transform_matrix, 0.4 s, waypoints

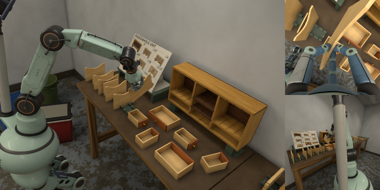R 450 -309 238, 39 7 -92, -8 -99 -12, 1, tips 0 -12 146, 4 5 146, -6 5 145. Base. Camera -356 -1050 943, 62 54 -57, 68 -73 6
matrix: 0.917 -0.083 0.390 0.450 -0.121 -0.990 0.075 -0.309 0.380 -0.116 -0.918 0.238; gripper: 0.001; thumb: 0.000 -0.012 0.146; index: 0.004 0.005 0.146; middle: -0.006 0.005 0.145
base: 0.000 0.000 0.000

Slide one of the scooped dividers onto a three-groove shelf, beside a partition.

matrix: 0.639 -0.011 0.769 0.477 -0.106 -0.992 0.074 -0.393 0.762 -0.129 -0.635 0.223; gripper: 0.009; thumb: 0.000 0.007 0.135; index: -0.014 -0.009 0.130; middle: 0.012 -0.007 0.131
